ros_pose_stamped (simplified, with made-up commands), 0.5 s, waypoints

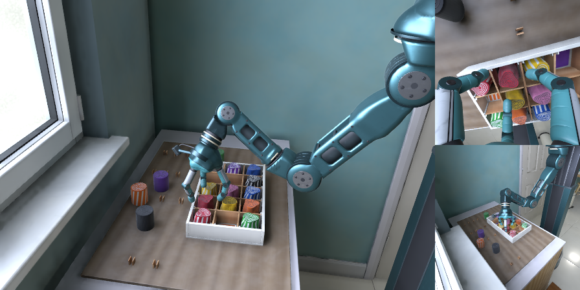R 540 -43 95, 0 0 -100, -69 -72 0, 75, tips 0 -46 152, 40 23 152, -40 23 153. Base. Camera 396 817 707, 11 -88 -46, -99 -14 3
pose: {position: {x: 0.5398, y: -0.0435, z: 0.0952}, orientation: {x: -0.928, y: 0.373, z: 0.000, w: 0.000}}
gripper: {position: 0.0754}
thumb: {thumb_x: 0.0000, thumb_y: -0.0463, thumb_z: 0.1522}
index: {index_x: 0.0399, index_y: 0.0230, index_z: 0.1523}
middle: {middle_x: -0.0396, middle_y: 0.0228, middle_z: 0.1528}
base: {forward: 0.0000, left: 0.0000, turn_left: 0.000}

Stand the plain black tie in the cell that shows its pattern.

pose: {position: {x: 0.6380, y: 0.0047, z: 0.1058}, orientation: {x: -0.928, y: 0.372, z: -0.026, w: 0.004}}
gripper: {position: 0.0767}
thumb: {thumb_x: 0.0000, thumb_y: -0.0471, thumb_z: 0.1521}
index: {index_x: 0.0403, index_y: 0.0232, index_z: 0.1524}
middle: {middle_x: -0.0403, middle_y: 0.0233, middle_z: 0.1527}
